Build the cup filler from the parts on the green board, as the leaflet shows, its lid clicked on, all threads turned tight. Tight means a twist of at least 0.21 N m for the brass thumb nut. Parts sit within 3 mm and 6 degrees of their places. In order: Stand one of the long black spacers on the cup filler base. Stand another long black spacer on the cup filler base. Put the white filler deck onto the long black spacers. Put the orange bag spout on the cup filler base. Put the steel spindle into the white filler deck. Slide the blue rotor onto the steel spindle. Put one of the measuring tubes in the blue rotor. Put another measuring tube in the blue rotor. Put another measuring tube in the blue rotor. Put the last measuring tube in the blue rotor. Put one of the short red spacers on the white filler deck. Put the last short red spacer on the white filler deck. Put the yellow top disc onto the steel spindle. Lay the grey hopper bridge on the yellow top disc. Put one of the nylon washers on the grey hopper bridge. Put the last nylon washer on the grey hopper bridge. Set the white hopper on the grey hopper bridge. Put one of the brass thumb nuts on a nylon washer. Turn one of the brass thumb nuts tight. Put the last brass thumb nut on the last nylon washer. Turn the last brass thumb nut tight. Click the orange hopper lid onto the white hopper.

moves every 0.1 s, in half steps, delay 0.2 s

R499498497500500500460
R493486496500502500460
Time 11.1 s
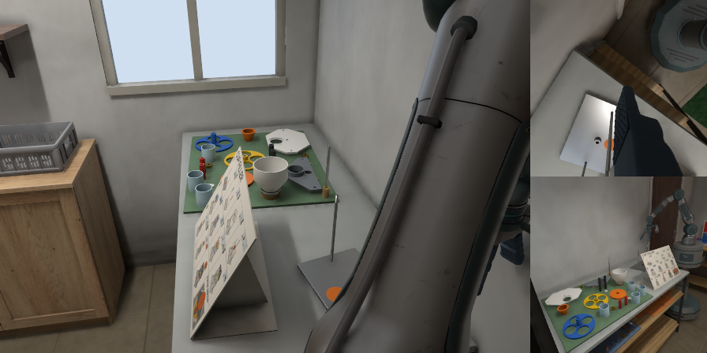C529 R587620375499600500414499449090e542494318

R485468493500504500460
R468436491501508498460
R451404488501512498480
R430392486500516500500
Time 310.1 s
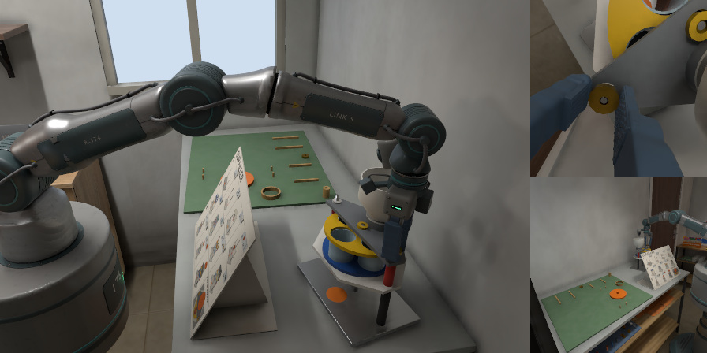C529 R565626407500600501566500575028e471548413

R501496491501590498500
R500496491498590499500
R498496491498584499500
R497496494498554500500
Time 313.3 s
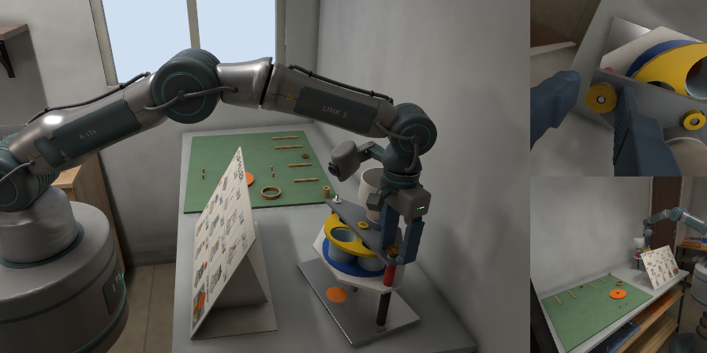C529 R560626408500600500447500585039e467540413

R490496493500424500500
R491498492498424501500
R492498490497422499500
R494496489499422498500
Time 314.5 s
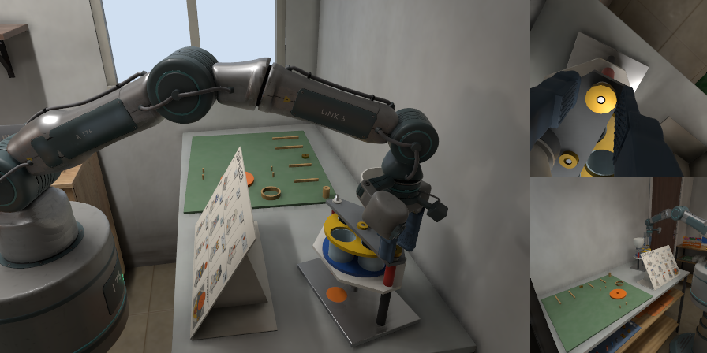C529 R559626402499600501423500436039e467540410

R506498498500428500500
R504500500499456498500
R498496501499484498500
hold
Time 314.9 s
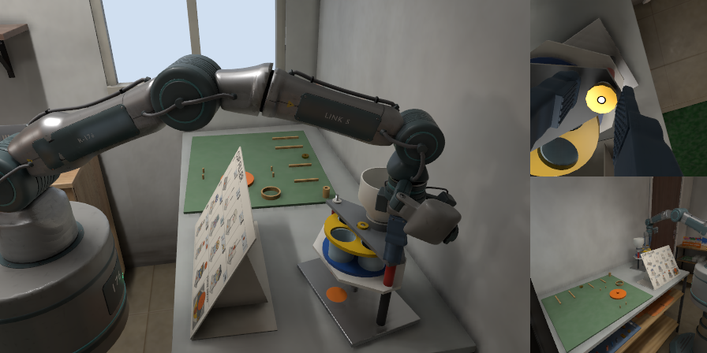C529 R561626401499600501466500406039e468543410

hold
R499498504500502500485
R500498506
hold
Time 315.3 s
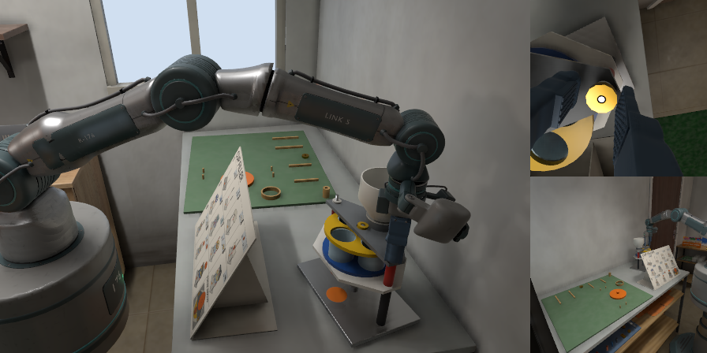C529 R561626401500600501469500405039e468543410

R495496504500508500500
R491496505500542500500
R488496508500580500495
R487496510500600500500
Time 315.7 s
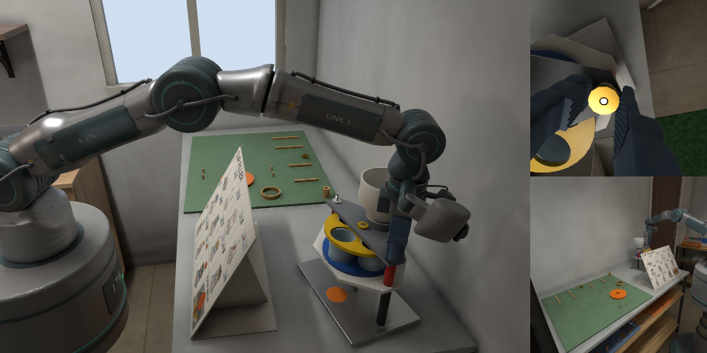C529 R561626401499600501463500407029e468543410

R489496513500602500500
R492496514500602500500
R493496515500602500500
R496496516500602500500
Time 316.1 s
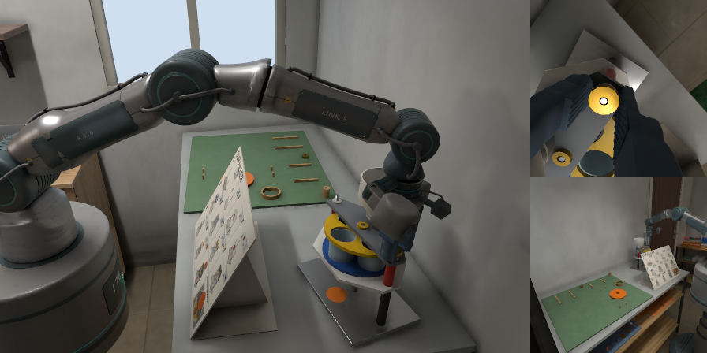C529 R559626403500600500411500454028e467540411

R499496514502602500500
R502496514502602498500
R504498513502602498500
R507496512502604499500
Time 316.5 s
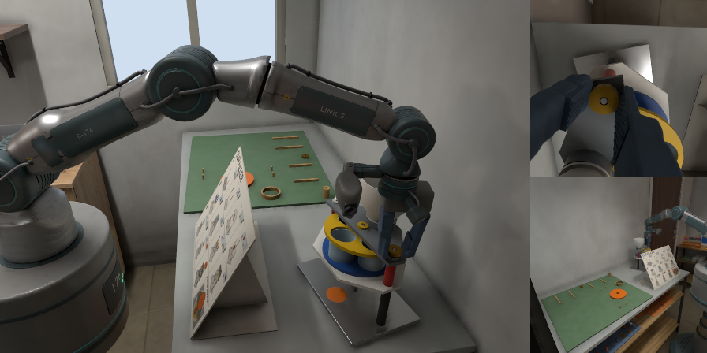C529 R559626405499600500404499527028e467540412

R508496509502604499500
R510498507501602499500
R509496504501602498500
R510496503500602500500
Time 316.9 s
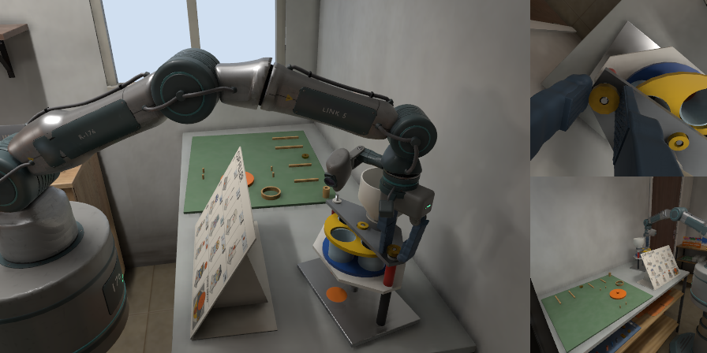C529 R561626408499600500448500586028e468542413

R510498501500602500500
R510498499500602498500
R508498497500602498500
R506498494499604498500
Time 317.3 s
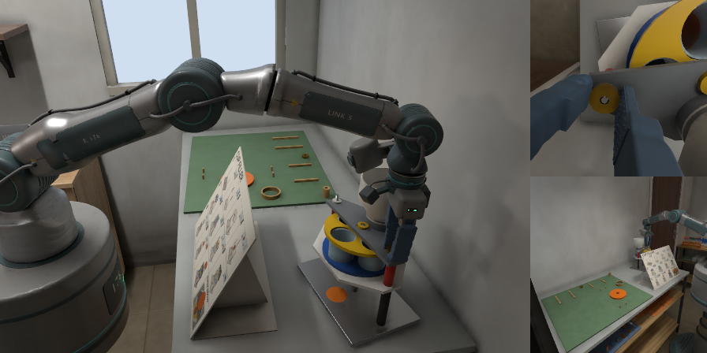C529 R563626408499600500521500598028e470547413

R505498493499604498500
R504498492499602498500
R503498490500602497500
R500498488501602498500
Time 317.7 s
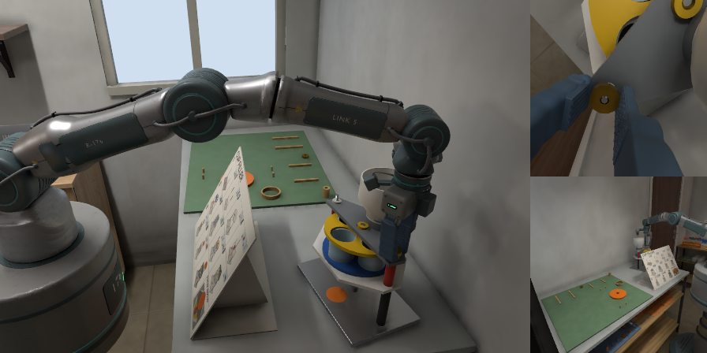C529 R566626406499600500582501557028e471551412

R497498489500596500500
R497498494498562500500
hold
hold
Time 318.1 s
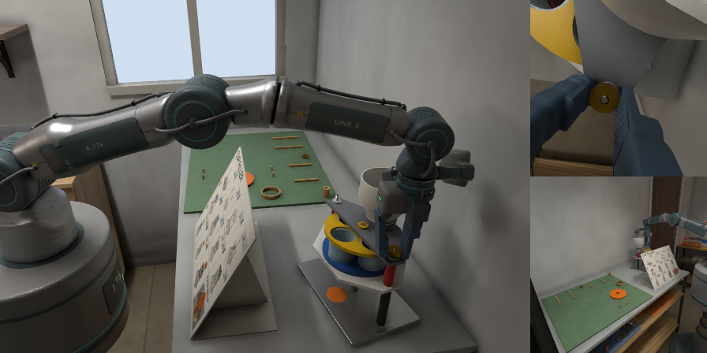C529 R566626404499600501600501490028e472552411

hold
R498498502500500500511
hold
hold
